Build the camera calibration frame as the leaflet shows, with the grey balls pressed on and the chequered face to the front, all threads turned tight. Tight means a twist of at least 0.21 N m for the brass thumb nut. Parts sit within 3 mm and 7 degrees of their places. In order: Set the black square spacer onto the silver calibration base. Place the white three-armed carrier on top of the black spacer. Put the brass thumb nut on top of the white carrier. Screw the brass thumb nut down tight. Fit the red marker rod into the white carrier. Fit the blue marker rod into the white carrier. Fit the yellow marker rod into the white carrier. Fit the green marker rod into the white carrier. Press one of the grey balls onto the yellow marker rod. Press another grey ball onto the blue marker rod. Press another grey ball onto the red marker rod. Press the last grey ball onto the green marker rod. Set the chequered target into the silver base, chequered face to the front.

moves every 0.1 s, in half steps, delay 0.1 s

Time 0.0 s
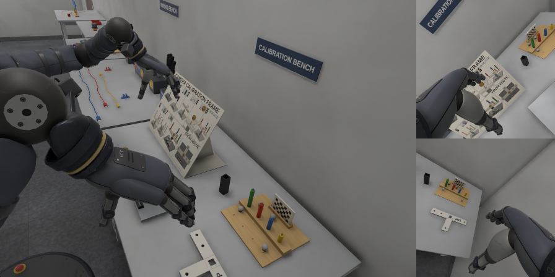C534 R484579317500600500596500527096t515488623i521606624m504606625r487607622l472604602e425586265 L467591449500600500404500473096t515512623i521394624m504394625r487393622l472396602e393577496

hold
L494498502
L487496506
L474492512
L461488516
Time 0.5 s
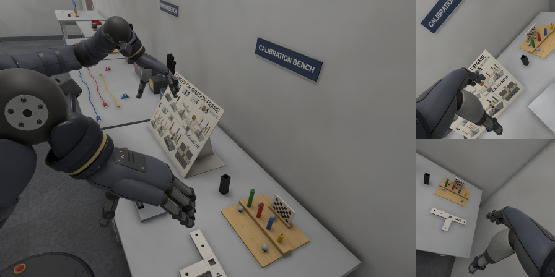C534 R484580317500600500596500527096t515488623i521606624m504606625r487607622l472604602e425586265 L464591450500600500404500473096t515512623i521394624m504394625r487393622l472396602e392577498

L446484522
L437480527
L439480526
L448482522
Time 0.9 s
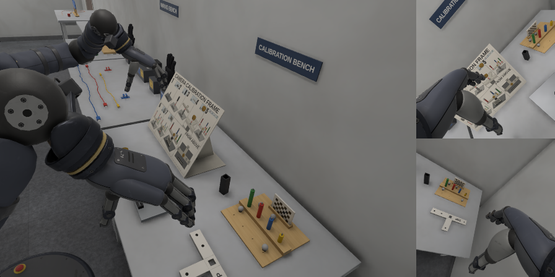C534 R484579317500600500596500527096t515488623i521606624m504606625r487607622l472604602e425586265 L452587455500600500404500473096t515512623i521394624m504394625r487393622l472396602e383577504

L463488515
L478492509
L488496503
hold
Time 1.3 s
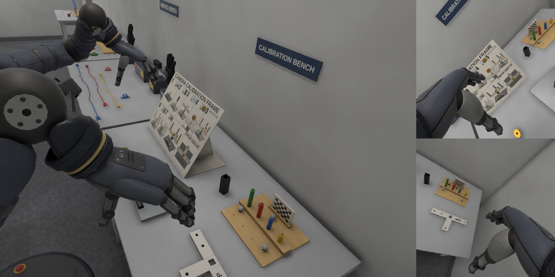C534 R484579317500600500596500527096t515488623i521606624m504606625r487607622l472604602e425586265 L447585457500600500404500473096t515512623i521394624m504394625r487393622l472396602e379576506

hold
hold
B505500505
B517500517
L503502503 B532501533
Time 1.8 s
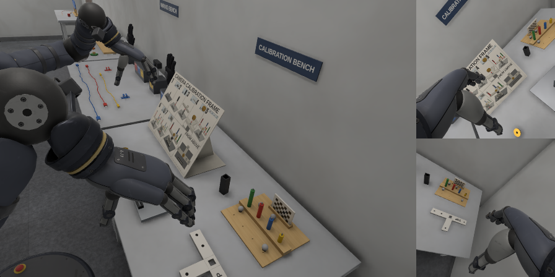C534 R485579319501600500596499528096t515488623i521606624m504606625r487607622l472604602e430586267 L446584458500600500404500472096t515512623i521394624m504394625r487393622l472396602e379576508

R511504509 L509506510 B545502547
B553503554
B555503554
B549502548
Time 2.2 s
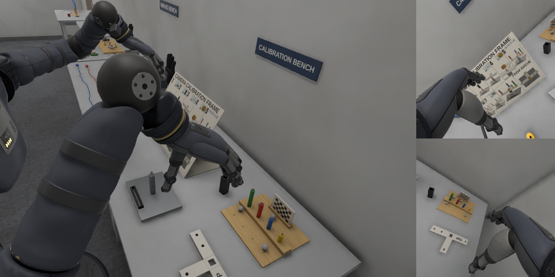C534 R512580348500600500591500541096t515488623i521606624m504606625r487607622l472604602e465586290 L453585481500600500409500459096t515512623i521394624m504394625r487393622l472396602e378576520

L493496496 B538501537
B523501523
hold
R491496490 L496496493
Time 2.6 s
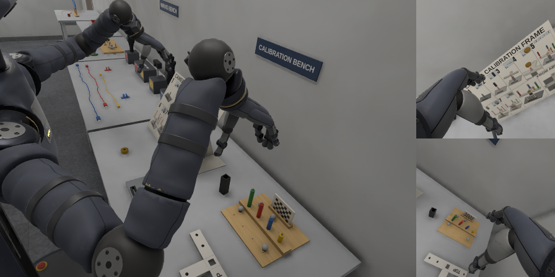C534 R527580370500600500587501550096t515488623i521606624m504606625r487607622l472604602e482586304 L456585496500600500413499450096t515512623i521394624m504394625r487393622l472396602e378576526

hold
R499500496 L499498496
hold
hold
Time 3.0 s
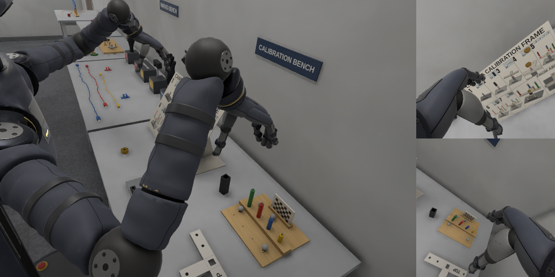C534 R526579368500600500587500549096t515488623i521606624m504606625r487607622l472604602e481586302 L455585494500600500413500451096t515512623i521394624m504394625r487393622l472396602e378576526

hold
hold
R498498499
hold
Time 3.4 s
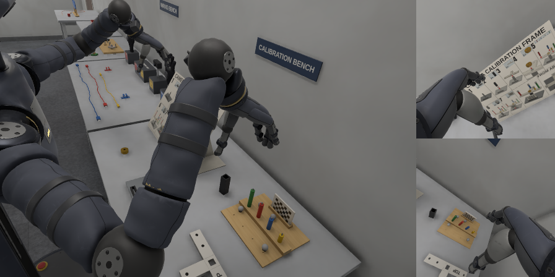C534 R526579368500600500587500549096t515488623i521606624m504606625r487607622l472604602e481586303 L455585495500600500413500451096t515512623i521394624m504394625r487393622l472396602e378576526

R501502502 L501502502
R500510500e500510500 L500510500e500510500
R499524498e500524500 L500524500e500524500
R499536498e501538502 L500536500e500538500
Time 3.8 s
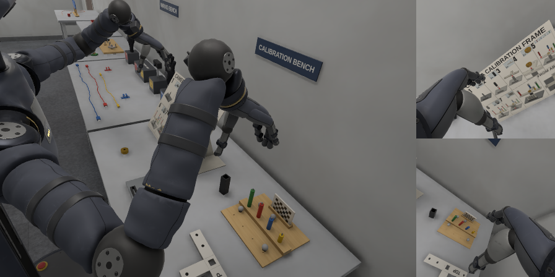C534 R526581368500600500587500549096t515488623i521606624m504606625r487607622l472604602e481588302 L455587495500600500413500451096t515512623i521394624m504394625r487393622l472396602e378579526

R502546499e497542497 L500546500e498544501
R501548502e496540493 L500548500e496542501
R500546500e496540495 L500546500e498542501
R498538499e500540500 L500538500e500540500
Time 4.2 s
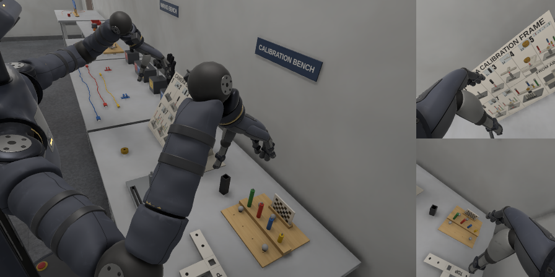C534 R526591368500600500587500549096t515488623i521606624m504606625r487607622l472604602e480597302 L455596495500600500413500450096t515512623i521394624m504394625r487393622l472396602e377588526

R500538500e501540502 L499538498e501538498
R500542500e500542500 L500542500e500542500
R500544500e500544500 L500544500e500544500
R500540500e501542502 L500540500e500542500
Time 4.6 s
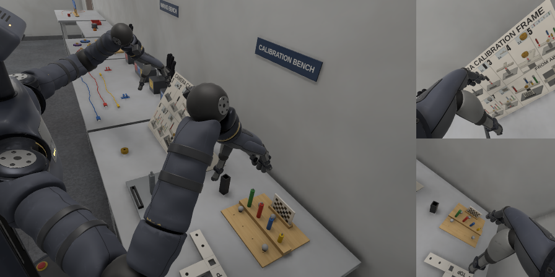C534 R526600368500600500587500549096t515488623i521606624m504606625r487607622l472604602e480606302 L455605495500600500413500451096t515512623i521394624m504394625r487393622l472396602e377597526

R500534500e501536502 L500534500e500538500
R500530500e500532500 L500530500e500532500
R498534501e499532498 L498534501e500532500
R500536500e500536500 L498536501e500536500
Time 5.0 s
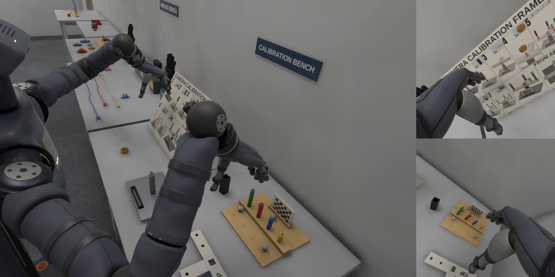C534 R526607368500600500587500549096t515488623i521606624m504606625r487607622l472604602e480614302 L455613495500600500413500451096t515512623i521394624m504394625r487393622l472396602e377604526

R500534500e500534500 L500534500e500534500
R500528500e501530502 L500528500e499530498
R499518498e506528507 L499518498e504524499
R499506498
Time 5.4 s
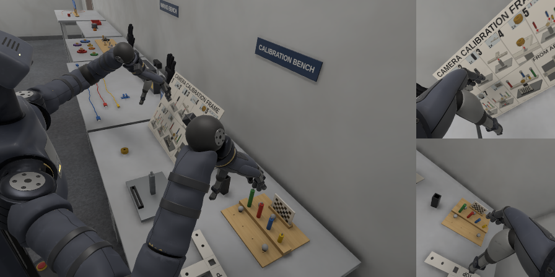C534 R526614368500600500587500549096t515488623i521606624m504606625r487607622l472604602e481620302 L455620495500600500413500451096t515512623i521394624m504394625r487393622l472396602e378611526

L500500500
hold
R498502501
hold
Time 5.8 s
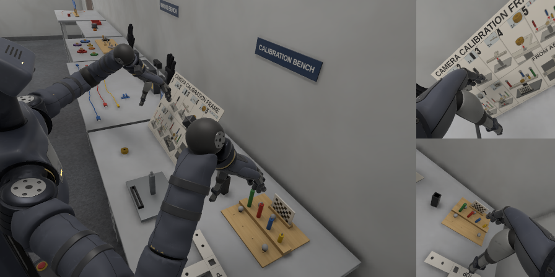C534 R526614368500600500587500549096t515488623i521606624m504606625r487607622l472604602e481621303 L455620495500600500413500451096t515512623i521394624m504394625r487393622l472396602e378611526

hold
Li501500500r500505501
Lm501500500r500528499l501515506
Li502500500m502500500r501560478l505546502
Lr502557452l507562477
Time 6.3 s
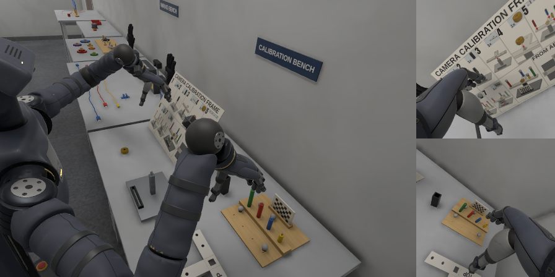C534 R526614368500600500587500549096t515488623i521606624m504606625r487607622l472604602e481621303 L455620495500600500413500451096t515512623i522395624m505394625r487414622l473406607e378611526

Lr504531448l506545453
Lr502506468l503516461
Lr500500489l500500480
Ll500499494
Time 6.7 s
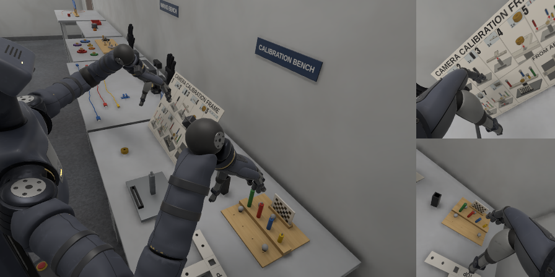C534 R526614368500600500587500549096t515488623i521606624m504606625r487607622l472604602e481621303 L455620495500600500413500451096t515512623i523394624m506394625r490460567l478461564e378611526

hold
Ri501500500r500495501 Ll501500498
Rm501500500r500472499l501485506
Ri502500500m502500500r501440477l505454502
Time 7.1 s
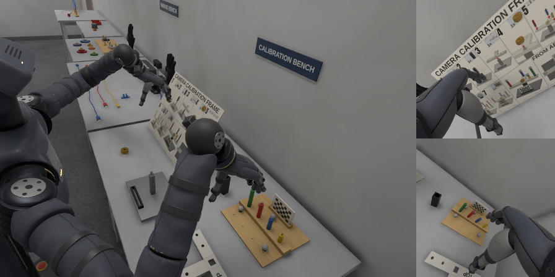C534 R526614368500600500587500549096t515488623i522605624m504606625r487603622l472604603e481621303 L455620495500600500413500451096t515512623i523394624m506394625r490460566l479461560e378611526

Rr502443452l507438477
Rr505469448l506455454
Rr502494470l504484459
Rr500500493
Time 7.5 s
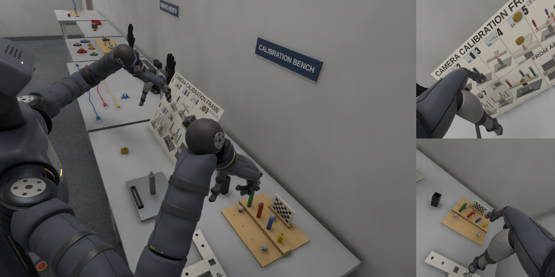C534 R526615368500600500587500549096t515488623i523606624m506606625r490540571l478537572e481621303 L455620495500600500413500451096t515512623i523394624m506394625r490460566l479461559e378611526

Rr500500498l501500497
R499500502r500500498l501500498
R497500509504500501500
R493498525512498505500e500498500
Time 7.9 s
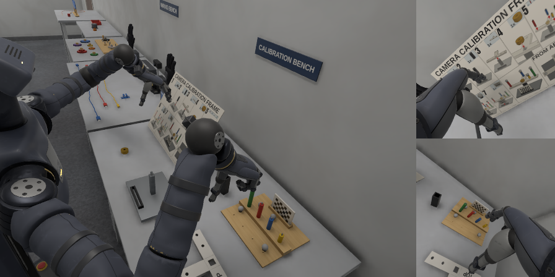C534 R526615368500600500587500549096t515488623i523606624m506606625r490540567l479539561e481621303 L455620495500600500413500451096t515512623i523394624m506394625r490460566l479461559e378611526

R486496546522496510500l500500499e504496505
R478492565532496516500e504496507
R468488581540496523500e504496507
R457478594550498533500e504492507
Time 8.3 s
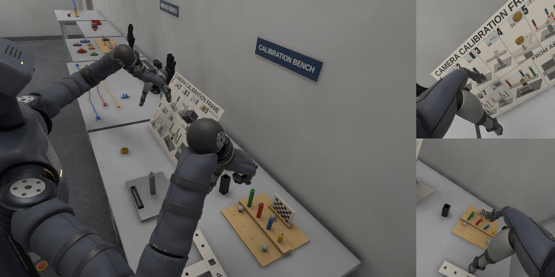C534 R522613380491598519586498551096t515488623i523606624m506606625r490540566l479539560e482620304 L455620495500600500413500451096t515512623i523394624m506394625r490460566l479461559e378611526

R445468602555498544500e508496512
R436452607561498557500e508496512
R429436605563500571500e508494512
R428418596562502584500e508492512
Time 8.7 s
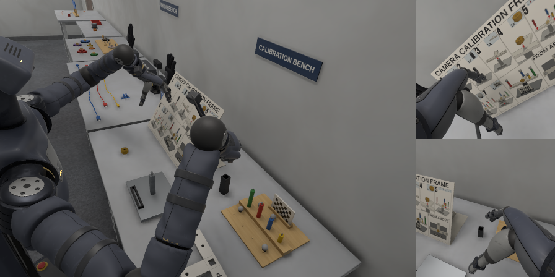C534 R509604404459573554584507553096t515488623i523606624m506606625r490540566l479539560e484619307 L455620495500600500413500451096t515512623i523394624m506394625r490460566l479461559e378611526

R435404584560504597500e508494512
R450392571557504608500e508492514
R471388557551504616500e509492516
R494390543545502622500e509490516
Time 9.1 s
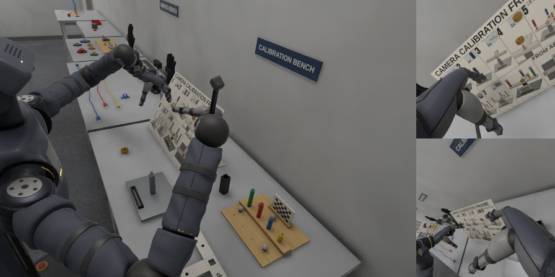C534 R495581422432503574568540561096t515488623i523606624m506606625r490540566l479539560e486617310 L455620495500600500413500451096t515512623i523394624m506394625r490460566l479461559e378611526

R518400532538500627500e509490516
R541416525533498626500e509490516
R558436520528498621500e508492514
R569458515522498615500e506490513 Le498500501
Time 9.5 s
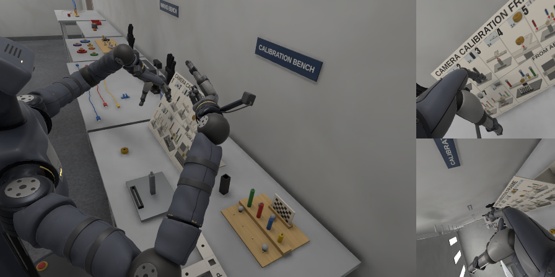C534 R502558428464432564518562576096t515488623i523606624m506606625r490540566l479539560e487615314 L455620495500600500413500451096t515512623i523394624m506394625r490460566l479461559e378611526

R570476512519498607500e505490511 Le500502500
R568492511516498595500e503492510
R562504511514498581500e502492508
R552512507511500566500e502492506
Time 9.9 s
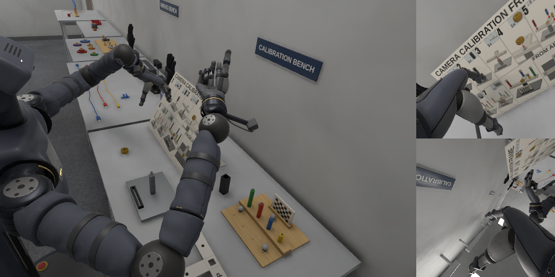C534 R519553430522419554473548584096t515488623i523606624m506606625r490540566l479539560e488613316 L455620495500600500413500451096t515512623i523394624m506394625r490460566l479461559e378611526

R539512505507500552500e501492504
R524510503505500536500
R513506502503500518500
hold
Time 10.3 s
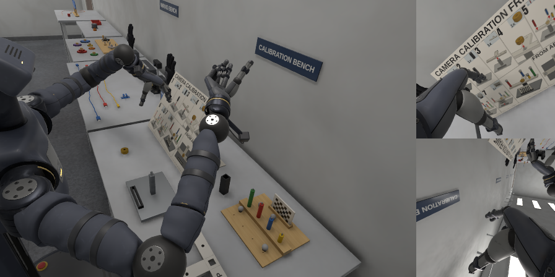C534 R527556431549428549459531586096t515488623i523606624m506606625r490540566l479539560e489612317 L455620495500600500413500451096t515512623i523394624m506394625r490460566l479461559e378612526

hold
hold
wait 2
R500500500501500502500
R504500501503500512500
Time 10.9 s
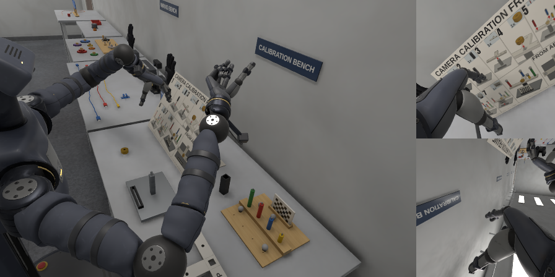C534 R528556431550428549459530586096t515488623i523606624m506606625r490540566l479539560e489612317 L455620495500600500413500451096t515512623i523394624m506394625r490460566l479461559e378612526

R513498500505498525500
R520498503509496539500
R526502503513496552500
R531508505516496568500
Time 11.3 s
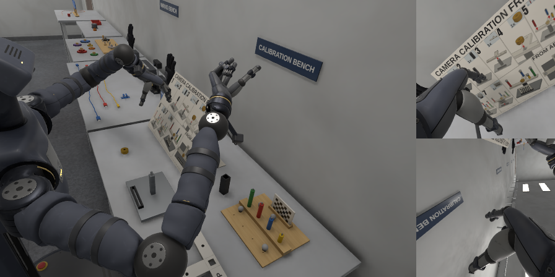C534 R532557432567441546451512587096t515488623i523606624m506606625r490540566l479539560e489611318 L455620495500600500413500451096t515512623i523394624m506394625r490460566l479461559e378612526

R533514507520496580500e503484512
R533522507524496589500e503484512
R529532508527496598500e502478514
R522542510529498604500e502478514
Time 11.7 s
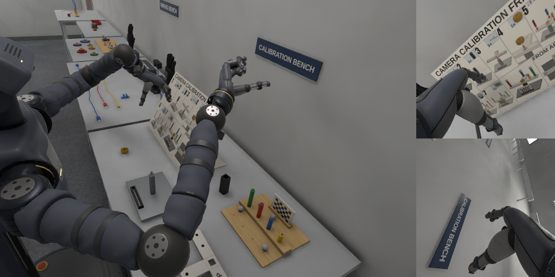C534 R540563433590486542456465583096t515488623i523606624m506606625r490540566l479539560e490607321 L455620495500600500413500450096t515512623i523394624m506394625r490460566l479461559e378611526

R514550512530500608500e503478516
R505554511530504608500e503478516
R498576509526512609500e502482514
R497614505514520611500e502486514
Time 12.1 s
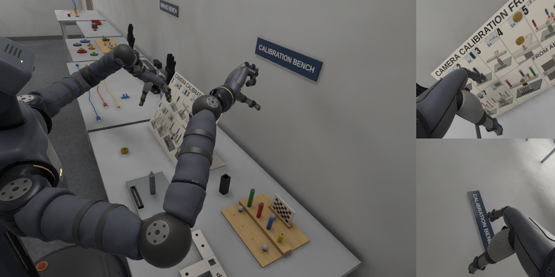C534 R542578435578547542504430571096t515488623i523606624m506606625r490540566l479539560e490603324 L455620495500600500413500451096t515512623i523394624m506394625r490460566l479461559e378611526

R493646496501526608500e502490512
R483656484490528599500e501492510
R477662471474526583500e502500508
R473664460463520565500e502504506
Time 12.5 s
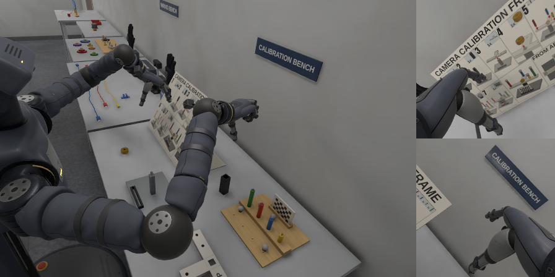C534 R537613432533591526561458567096t515488623i523606624m506606625r490540566l479539560e491602326 L455620495500600500413500451096t515512623i523394624m506394625r490460566l479461559e378611526

R472648454462512553500e502512501
R470612457468508541500e502512499
R475578466478506530500e500502500
R483546478486504517500e501502502
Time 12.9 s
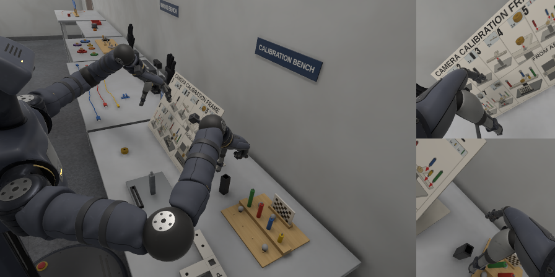C534 R530639422503600503574496567096t515488623i523606624m506606625r490540566l479539560e491604326 L455620495500600500413500451096t515512623i523394624m506394625r490460566l479461559e378611526

R493516492493502506500
hold
hold
hold
R500516500t500505501i500492501m500495500
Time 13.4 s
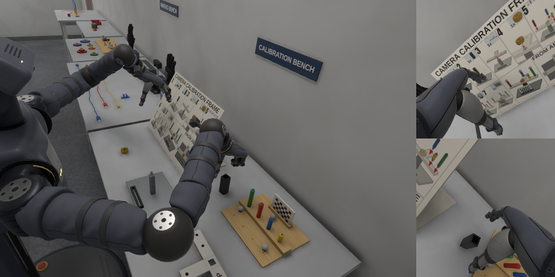C534 R529641421500600500574500567096t515488623i523606624m506606625r490540566l479539560e491604326 L455620495500600500413500451096t515512623i523394624m506394625r490460566l479461559e378611526

R499534498500498500500
R499548498t500505501i500493500m500495500
R500548500t500506500i501495500m500495500
R500544500t500506500i501495500m500495500
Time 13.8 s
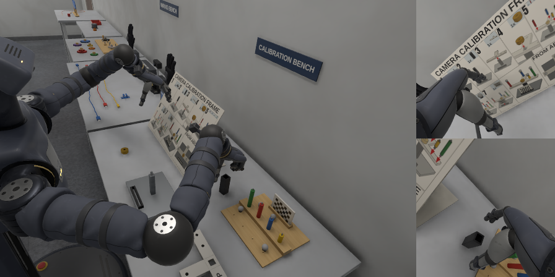C534 R529649421500600500574500567090t515493624i523596625m506601625r490540566l479539560e491608326 L455620495500600500413500451096t515512623i523394624m506394625r490460566l479461559e378611526

R500534500t500505500i500494500m500495500
R500522500t500506500i500494500m500495500
R500512500t500506500i500494500m501495500
Rt500506500i500494500m501495500
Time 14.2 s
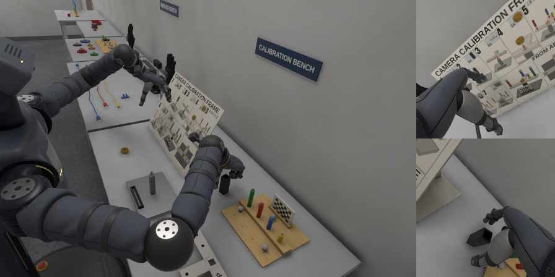C534 R529655421500600500574500568075t515501624i524589625m506594625r490540566l479539560e492610325 L455620495500600500413500451096t515512623i523394624m506394625r490460566l479461559e378611526

Rt500506500i500494500m500495500
Rt500505500i500495500m500495500
Rt500505500i500495500m500495500
Rt500505500i500495500m500495500
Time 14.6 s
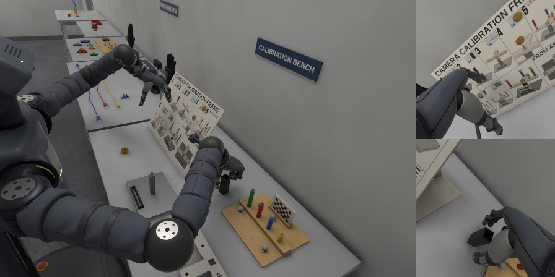C534 R529656421500600500574500568062t515508624i524582625m506588625r490540566l479539560e492610325 L455620495500600500413500451096t515512623i523394624m506394625r490460566l479461559e378611526

Rt500505500i500495500m500495500
Rt500504500i500495500m500495500
Rt500504500i500495500m500495500
Rt500504500i500495500m500495500
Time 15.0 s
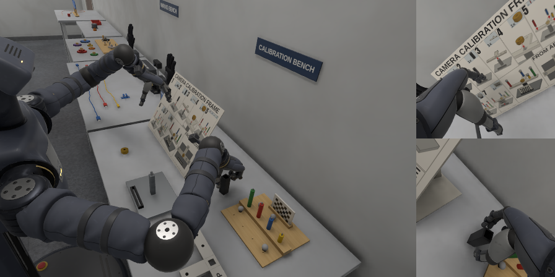C534 R529656421500600500574500568050t515514624i524575625m506581625r490540566l479539560e492610325 L455620495500600500413500451096t515512623i523394624m506394625r490460566l479461559e378611526

Rt500504500i500495500m500495500
Rt500504500i500495500m500495500
Rt500504500i500495500m500495500
Rt500504500i500495500m500495500
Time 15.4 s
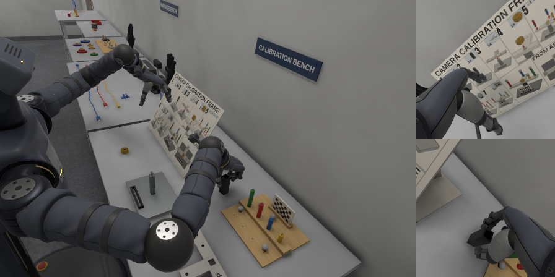C534 R529656421500600500574500567039t515519624i524569625m506575625r490540566l479539560e492610325 L455620495500600500413500451096t515512623i523394624m506394625r490460566l479461559e378611526

Rt500504500i500495500m500495500
Rt500504500i500495500m500495500
Rt500504500i500495500m500495500
Rt500504500i500495500m500495500
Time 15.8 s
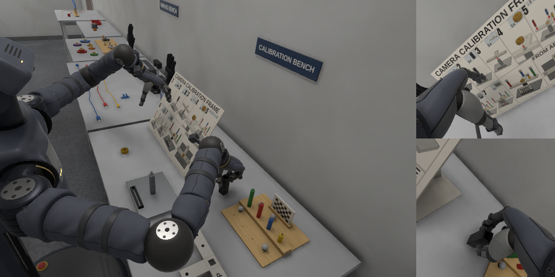C534 R529656421500600500574500568028t515523624i524563625m506568625r490540566l479539560e492610325 L455620495500600500413500451096t515512623i523394624m506394625r490460566l479461559e378611526

Rt500501500i500497500m500495500
Rt500499500i499500500m500495500
Rm500495500
Rm500495500
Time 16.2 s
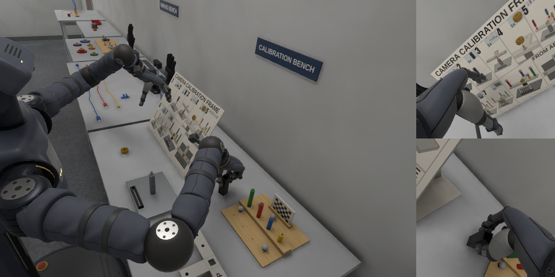C534 R529656421500600500574500568024t515523625i524561626m506562625r490540566l479539560e492610325 L455620495500600500413500451096t515512623i523394624m506394625r490460566l479461559e378611526

Rt500503500i500498500m500499500
Rt501513497i500494498m500496498r500500498l500500499
Rt501523494i499490496m499492496r500500497l501500497
Rt502527491i498487495m499488494r500500497
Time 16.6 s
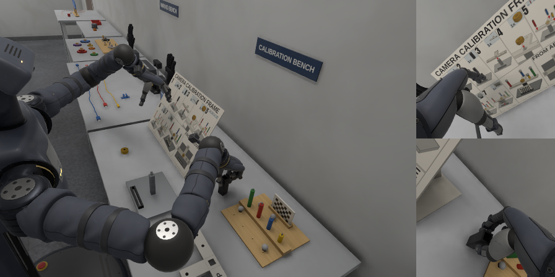C534 R529656421500600500574500568021t515525624i524560625m506561626r490540565l479539559e492610325 L455620495500600500413500451096t515512623i523394624m506394625r490460566l479461559e378611526

Rt502526492r500500497l501500497
Ri498487495r500500497
Rr500500497l500500497
Rr500500497
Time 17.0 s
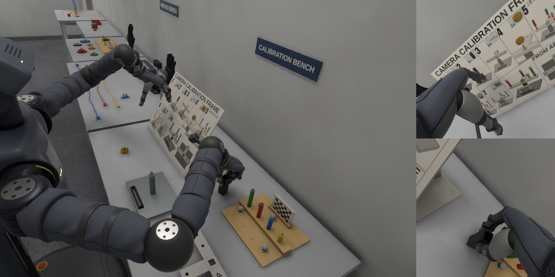C534 R529656421500600500574500568020t515525624i524560625m506560625r491540561l479539556e492610325 L455620495500600500413500451096t515512623i523394624m506394625r490460566l479461559e378611526

hold
Rr500501497l500501498 Lt500496501i500507501m500504500
R500494500 L498502499500504500500t500488501i500515501m500512500
R498488499 L494506495500508500500i501514501m500512500
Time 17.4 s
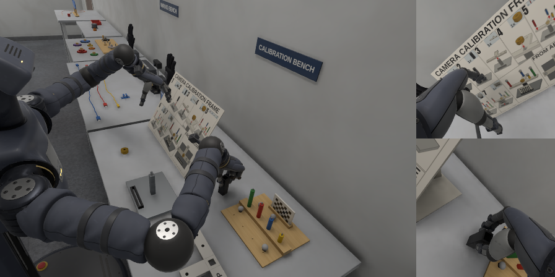C534 R529655421500600500574500567020t515525624i524559625m506560625r491540558l479540552e492610325 L455620495500600500413500451091t515507624i523403626m506399625r490460566l479461559e378611526

R496480499500494500500r499501499l500501499 L491510492500512500500t500487500i501511500m500512500
R494472500500488500500 L486516489500518500500t500488500i500509500m500512500
R484464496500482500500e495480489 L481522487500524500500t500494500i500504500m500510500
R471460494500476500500t503526491r500501499l500501499 L478526483500530500500t500494500i500504500m500505500
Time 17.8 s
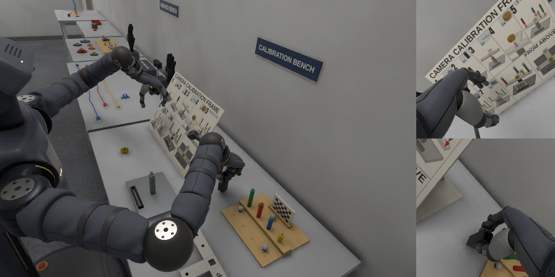C534 R527650420500600500568500573020t515525624i524559625m506560625r490541557l478541552e491608324 L453624493500600500407500463062t515492624i524416626m506415625r490460566l479461559e373614527

R456458492500468500500 L475528480500534500500t500494500m500502500
R445456491501464502500 L474530476500536500500t501474497i499512499m500510498r500499498l500500498
R441460490501462502500 L474532476500538500500t500493500i500503500m500504500r500500499l500499500
R439462491500462500500 L472530477498538501500t500506500i500497500m500498500r500500501l500500501
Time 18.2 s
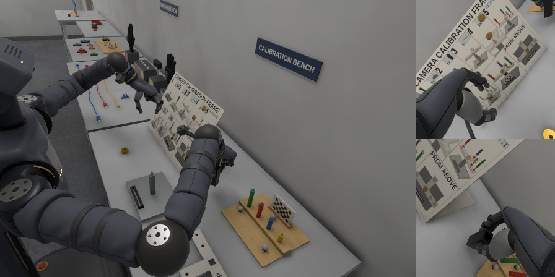C534 R516641419500600500548500588019t515526624i524560625m506560625r490542556l478542551e489606319 L447630488500600501401500489038t516476623i523424625m506423624r490460565l479461558e366619528

R438466489500462500500 L472530477498538501500r500500501
R436468490498462501500 L472532477500538500500
R435470490498462501500 L472532477500538500500
R434472488501462502500 L472532477498538501500
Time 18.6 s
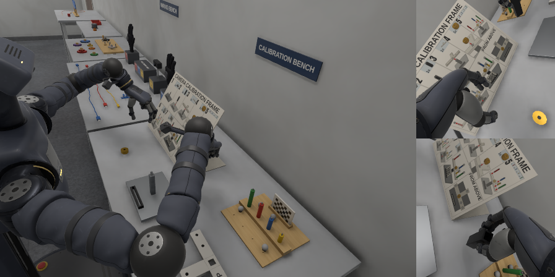C534 R503634417501600500521500598019t515526624i524560625m506560625r490542556l478542551e488605316 L441637483500600501401500517056t515488624i524418625m506417625r490460566l479461560e357623528

R434474488501462502500e495492489 L473530479498538501500
R434476488501462502500 L472530477500538500500
R433476491500462500500 L474532476500538500500
R433478491500462500500 L475534478500538500500
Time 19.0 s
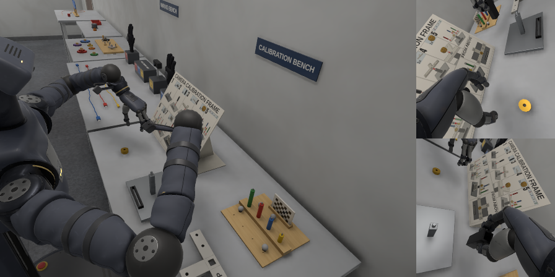C534 R488629414501600501493500600019t515526624i524560625m506560625r490542556l478542551e487604315 L435643478500600500410500544056t515488624i524418625m506417625r490460566l479461560e351625528

R432480489498462501500 L475534478500538500500
R432482489499462502500 L473534479498538501500
R438486489501466502500 L475534478498538501500
R445492491500470500500e502494506 L475534480500538500500
